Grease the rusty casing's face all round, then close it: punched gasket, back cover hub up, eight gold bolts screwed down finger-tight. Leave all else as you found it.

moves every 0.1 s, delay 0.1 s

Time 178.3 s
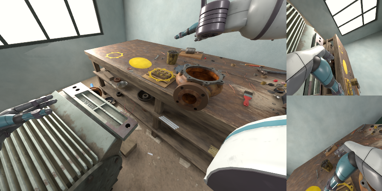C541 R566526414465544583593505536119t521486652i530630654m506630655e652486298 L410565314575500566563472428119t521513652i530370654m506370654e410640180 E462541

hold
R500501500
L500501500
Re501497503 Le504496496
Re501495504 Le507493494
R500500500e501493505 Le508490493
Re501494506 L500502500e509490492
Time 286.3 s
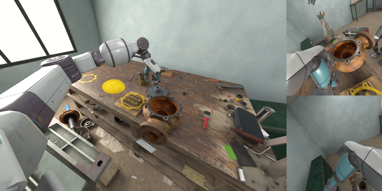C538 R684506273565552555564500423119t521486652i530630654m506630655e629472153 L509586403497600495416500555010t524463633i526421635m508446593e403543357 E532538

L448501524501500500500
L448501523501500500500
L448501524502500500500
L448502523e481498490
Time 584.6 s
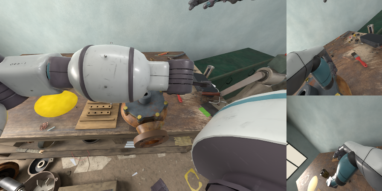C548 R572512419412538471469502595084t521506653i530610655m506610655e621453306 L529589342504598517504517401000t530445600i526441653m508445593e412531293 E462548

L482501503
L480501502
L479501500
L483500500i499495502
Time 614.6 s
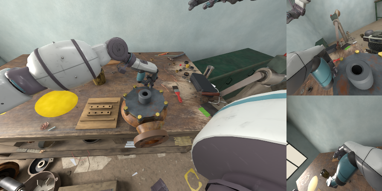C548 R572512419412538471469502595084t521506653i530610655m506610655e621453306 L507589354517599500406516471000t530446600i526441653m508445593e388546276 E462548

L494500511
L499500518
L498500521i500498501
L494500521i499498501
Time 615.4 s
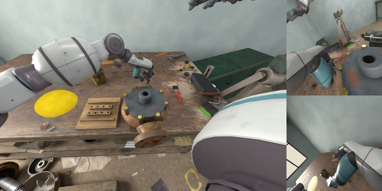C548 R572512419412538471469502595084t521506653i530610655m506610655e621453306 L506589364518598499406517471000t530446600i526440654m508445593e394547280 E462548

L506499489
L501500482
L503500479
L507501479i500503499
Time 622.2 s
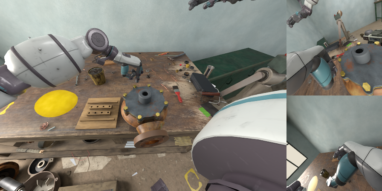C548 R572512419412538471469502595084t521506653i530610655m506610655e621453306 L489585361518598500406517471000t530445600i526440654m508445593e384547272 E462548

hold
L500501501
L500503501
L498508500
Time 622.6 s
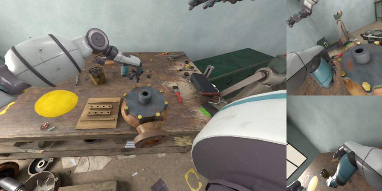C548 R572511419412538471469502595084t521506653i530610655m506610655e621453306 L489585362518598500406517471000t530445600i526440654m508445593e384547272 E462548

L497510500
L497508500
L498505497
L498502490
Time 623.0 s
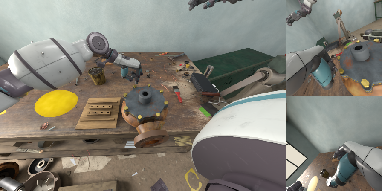C548 R572511419412538471469502595084t521506653i530610655m506610655e621453306 L488588361518598500406517471000t530445600i526440654m508445593e384549271 E462548

L500501483
L503499479e490495490
L506500479i500502499
L507500481i501508498
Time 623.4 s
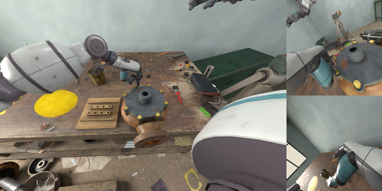C548 R572512419412538471469502595084t521506653i530610655m506610655e621453306 L489588354517598500406517471000t530445600i525435655m508445593e380548267 E462548

L499500485i501508498
L486499489
L481500497i500501500
L489500506
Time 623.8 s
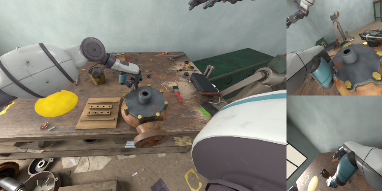C548 R572511419412538471469502595084t521506653i530610655m506610655e621453306 L486588350517598500406517471000t530446600i526441653m508445593e377549263 E462548

L497500515i500499500e506499507
L498500520e509497511
L495500522
L494501519
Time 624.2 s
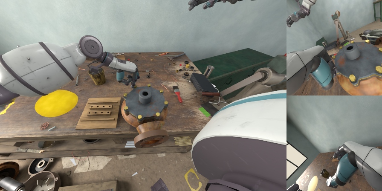C548 R572512419412538471469502595084t521506653i530610655m506610655e621453306 L484588356518598499406517471000t530446600i527447651m508445593e379549266 E462548

L501501515i498492503
L515500511
L519499504i500500501
L511500494e501494502
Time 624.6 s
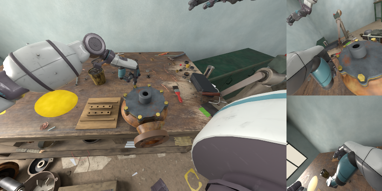C548 R572512419412538471469502595084t521506653i530610655m506610655e621453306 L487589361518598499406517471000t530445600i526439654m508445593e384550270 E462548

L503500485e492495492
L502500479
L505500479
L506501481i501506498
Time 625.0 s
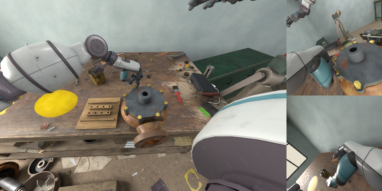C548 R572512419412538471469502595084t521506653i530610655m506610655e621453306 L490589354517598500406517471000t530445600i525436655m508445593e381548267 E462548

L498500486i501507498
L485500489
L481500496i500501500e490501488
L489500505i500499500e498498498
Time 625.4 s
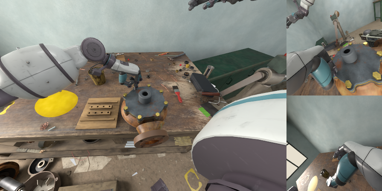C548 R572512419412538471469502595084t521506653i530610655m506610655e621453306 L485589350518598500406517470000t530446600i526441653m508445593e377549263 E462548

L498500515
L498500521
L496500522i499498501
L495501519i499497501
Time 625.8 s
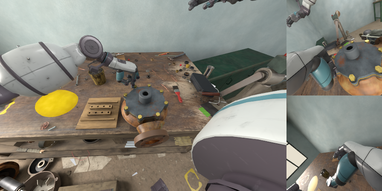C548 R572511419412538471469502595084t521506653i530610655m506610655e621453306 L483588357518598500406517471000t530447600i527445652m508445593e379549266 E462548

L502502515i499496501
L515502512i499497501
L519500504i500498501e509494511
L511500494e501494502
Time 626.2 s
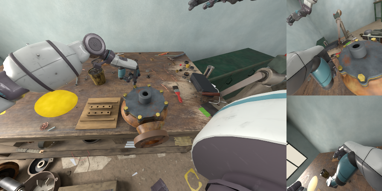C548 R572512419412538471469502595084t521506653i530610655m506610655e621453306 L487589361518598499406517471000t530446600i526439654m508445593e383549270 E462548

L502499485i500501500
L502500480
L505500479
L507500480
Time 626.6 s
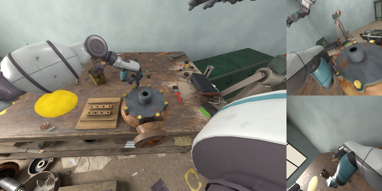C548 R572512419412538471469502595084t521506653i530610655m506610655e621453306 L489589354518598500406517471000t530445600i525435655m508445593e381549267 E462548

L498499485i501507498
L485500489i501505498
L481501497i500501500e490501488
L489501506e498498498
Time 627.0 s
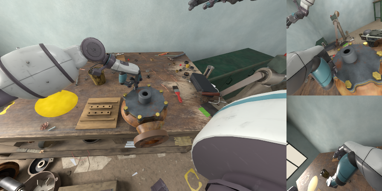C548 R572512419412538471469502595084t521506653i530610655m506610655e621453306 L486589350518598500406517470000t530446600i526443653m508445593e377549263 E462548

L498500514i500501500
L498500520i500501500
L496499521i499497501
L494500519i499494502
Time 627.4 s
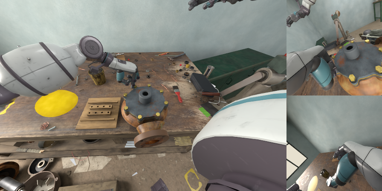C548 R572512419412538471469502595084t521506653i530610655m506610655e621453306 L483589356518598499406517471000t530446600i527447651m508445593e379549266 E462548

L502501515i498491503
L515501511i499495502
L519499504i500499500
L511500494e500495501
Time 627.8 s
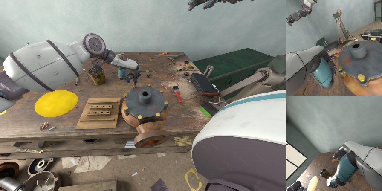C548 R572512419412538471469502595084t521506653i530610655m506610655e621453306 L487589361518598499406517471000t530445600i526439654m508445593e383550270 E462548

L502500485
L501500480i500503499
L505500479i500503500
L507500481i501505499
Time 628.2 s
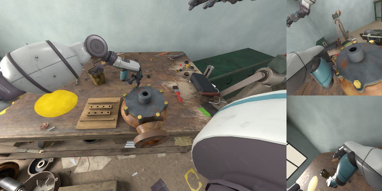C548 R572512419412538471469502595084t521506653i530610655m506610655e621453306 L489589354517598500406517471000t530445600i525434655m508445593e381548267 E462548

L499500485
L486500489i501506498e489499487
L481500497i500503499
L488500506i500501500
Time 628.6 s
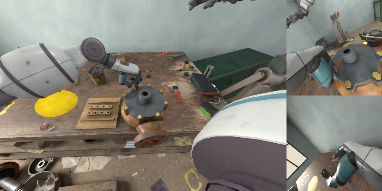C548 R572512419412538471469502595084t521506653i530610655m506610655e621453306 L486589350517598500406517470000t530445600i526441653m508445593e377548263 E462548

L497501514
L499500520
L496500523
L495501520
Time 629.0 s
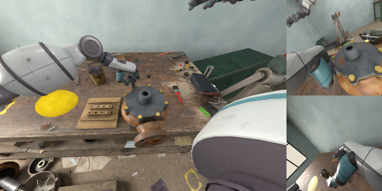C548 R572511419412539471469502595084t521506653i530610655m506610655e621453306 L483588356518598500406517471000t530447600i527445652m508445593e379550266 E462548

L502502515
L516501511i499498501e511495513
L520500507i500499500
L512499503
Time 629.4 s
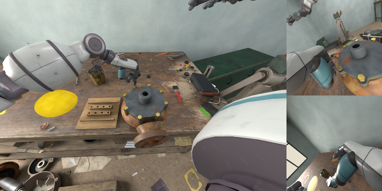C548 R572512419412538471469502595084t521506653i530610655m506610655e621453306 L488589361518598499406517471000t530446600i526440654m508445593e383548271 E462548

L502500501
Li500502500
Li500501500
hold
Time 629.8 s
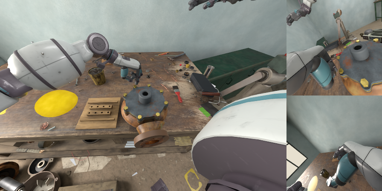C548 R572511419412538471469502595084t521506653i530610655m506610655e621453306 L488589361518598500406517471000t530445600i526441653m508445593e384548271 E462548

L501500500
L500500497
L499500491
L499500484
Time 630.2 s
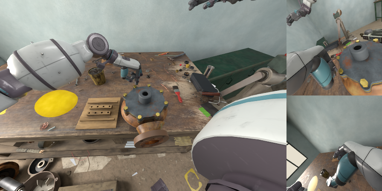C548 R572512419412538471469502595084t521506653i530610655m506610655e621453306 L488589360517598500406517471000t530445600i526440654m508445593e383549270 E462548

L502500480
L506500479
L508501480i501505498e494496494
L499500485i501506498
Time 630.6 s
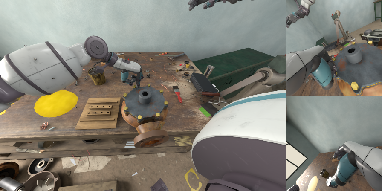C548 R572512419412538471469502595084t521506653i530610655m506610655e621453306 L490589353517598500406517471000t530445600i525438654m508445593e380548267 E462548

L485499489i501504499
L480500497i500503499
L489501506i500501500
L498501515i500499500
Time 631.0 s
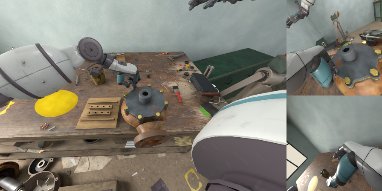C548 R572511419412538471469502595084t521506653i530610655m506610655e621453306 L485589351518598500406517471000t530445600i526442653m508445593e377549263 E462548

L499500520
L495499521i500498501
L493500518e506497507
L501501514i499495502
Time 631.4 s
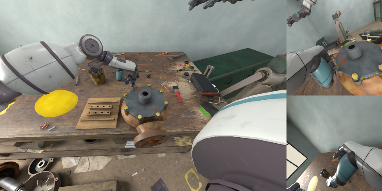C548 R572512419412538471469502595084t521506653i530610655m506610655e621453306 L483589358518598499406517471000t530446600i527443653m508445593e380549267 E462548

L515501512i499496501
L520501504i499499500
L511500494
L502499485
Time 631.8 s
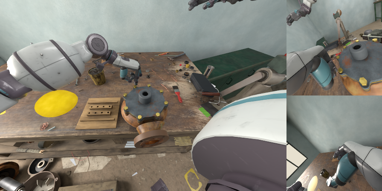C548 R572512419412538471469502595084t521506653i530610655m506610655e621453306 L488589360517598499406516471000t530446600i526441653m508445593e383549270 E462548

L501499480
L505500479i500501500e492496492
L507501480i501506498
L498499484
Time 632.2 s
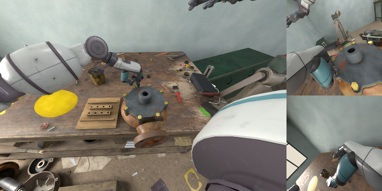C548 R572512419412538471469502595084t521506653i530610655m506610655e621453306 L490589353517598500406516471000t530446600i525438654m508445593e380548267 E462548

L485500489i501504499
L481500497i500499500
L489501506i500499500
L498500514
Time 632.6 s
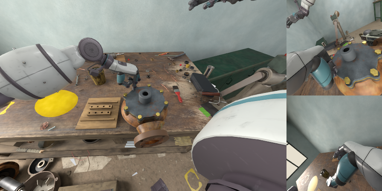C548 R572511419412538471469502595084t521506653i530610655m506610655e621453306 L485589351518598500406517471000t530446600i526441653m508445593e377549263 E462548

L498500520i500501500e509498511
L495499521
L493500519i499496502
L501501514i499494502
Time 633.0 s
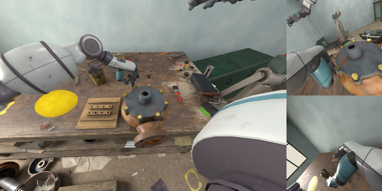C548 R572512419412538471469502595084t521506653i530610655m506610655e621453306 L483589358518598499406517471000t530446600i526442653m508445593e380549267 E462548

L515501511i499497501
L520500504i500499500
L512500495
L503500486e493495493
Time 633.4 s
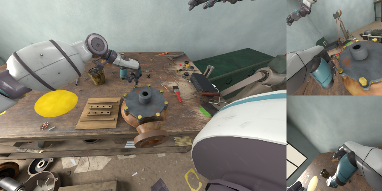C548 R572512419412538471469502595084t521506653i530610655m506610655e621453306 L488589360517598499406516471000t530446600i526440653m508445593e383549270 E462548

L501500480i500501500
L504500479i500502499
L507501481i500503499
L499500486i501507498
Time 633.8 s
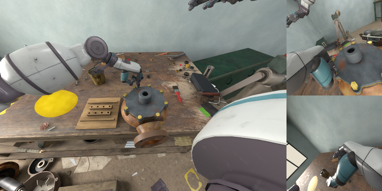C548 R572512419412538471469502595084t521506653i530610655m506610655e621453306 L490589353517598500406517471000t530446600i526439654m508445593e380548267 E462548

L486500489
L481500496e490500488
L488500505i500501500
L497499515i500501500
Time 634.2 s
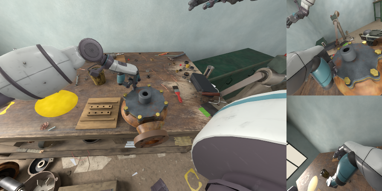C548 R572512419412538471469502595084t521506653i530610655m506610655e621453306 L485589351518598500406517471000t530446600i526440654m508445593e377549263 E462548

L499501520i500501500
L496501521i499497501
L494501519
L501501515i499493502
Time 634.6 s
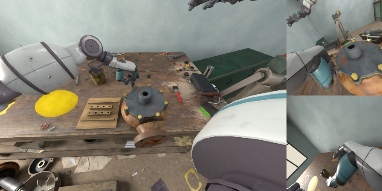C548 R572512419412538471469502595084t521506653i530610655m506610655e621453306 L483589358518598499406517471000t530446600i526441653m508445593e380550267 E462548

L515501511e511496513
L519500504i500499500
L512500494
L503500485
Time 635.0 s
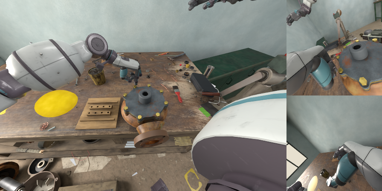C548 R572512419412538471469502595084t521506653i530610655m506610655e621453306 L488589360517598499406516471000t530446600i526440654m508445593e383549270 E462548

L501500480
L505500479
L506501480i501506498e493496493
L498500484i501506498
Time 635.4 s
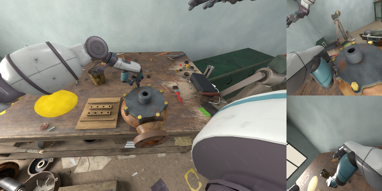C548 R572512419412538471469502595084t521506653i530610655m506610655e621453306 L490589353517598500406516471000t530446600i526439654m508445593e380548267 E462548

L485499489i500502500
L481500497i500499500
L489500506i500499500
L497501514
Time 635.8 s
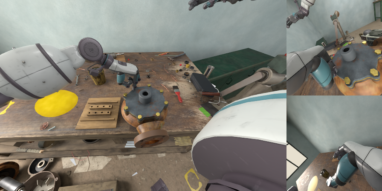C548 R572511419412538471469502595084t521506653i530610655m506610655e621453306 L485589351518598500406517471000t530446600i526441653m508445593e377548263 E462548

L498500520
L495500521i499496502
L494501519e507498508
L501502514
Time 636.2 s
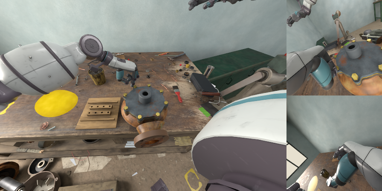C548 R572512419412538471469502595084t521506653i530610655m506610655e621453306 L483589358518598499406517471000t530445600i526442653m508445593e380549267 E462548

L515501511
L520500507
L513499504i500501500
hold
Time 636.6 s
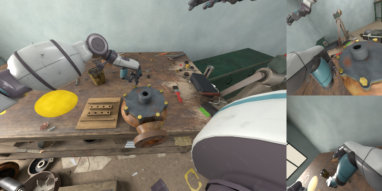C548 R572512419412538471469502595084t521506653i530610655m506610655e621453306 L488589361517598499406516471000t530445600i526439654m508445593e384549271 E462548

hold
hold
hold
L500501494
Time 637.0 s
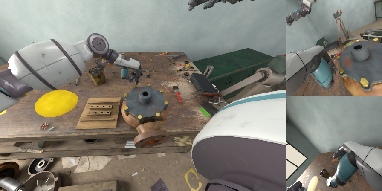C548 R572512419412538471469502595084t521506653i530610655m506610655e621453306 L488589361518598500406517471000t530446600i526440654m508445593e384549271 E462548

L499501487
L501500481
L504499479e491495491
L507500479
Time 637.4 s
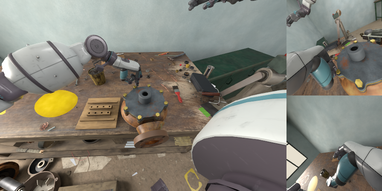C548 R572512419412538471469502595084t521506653i530610655m506610655e621453306 L489589355518598500406517471000t530446600i525435655m508445593e381548267 E462548

L503500482i501506498
L492500487i501506498
L481500492i500502499
L484500502i500499500
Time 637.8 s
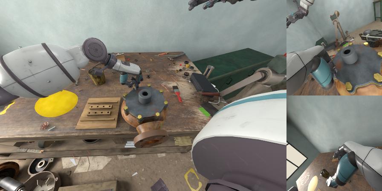C548 R572512419412538471469502595084t521506653i530610655m506610655e621453306 L486589350517598500406517471000t530446600i526441653m508445593e377548264 E462548

L494500511
L499500518
L497500521e509497511
L495501520i499498501
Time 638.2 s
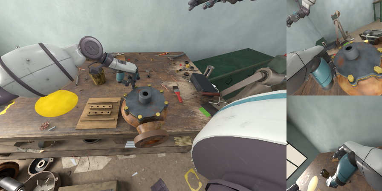C548 R572512419412538471469502595084t521506653i530610655m506610655e621453306 L484589355518598499406517471000t530448601i527445652m508445593e379549266 E462548

L497502517
L509502513i499496501
L519500509
L516499499i500501500
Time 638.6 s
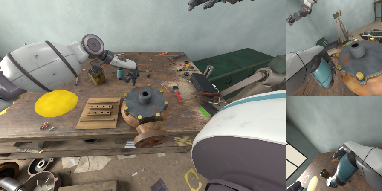C548 R572512419412538471469502595084t521506653i530610655m506610655e621453306 L486589361518598499406517471000t530446600i526441653m508445593e383549270 E462548

L506500490i500501500
L501500482i500501500e490496490
L503500479
L507501479
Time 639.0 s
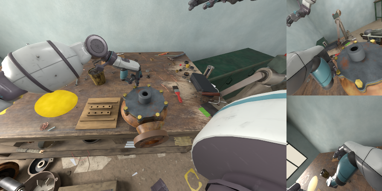C548 R572512419412538471469502595084t521506653i530610655m506610655e621453306 L489589355518598500406517471000t530445600i525434655m508445593e381548268 E462548

L504501482i501506498
L492500487i501506498
L481500492i500502499
L484500501i500499500
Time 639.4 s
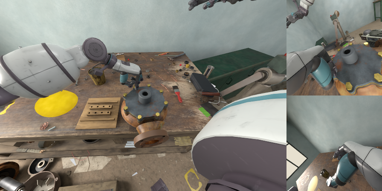C548 R572512419412538471469502595084t521506653i530610655m506610655e621453306 L486589350517598500406517471000t530446600i526441653m508445593e377549264 E462548

L494500510i500499500e503498504
L499500518
L497500522i500499501
L495501521i499498501
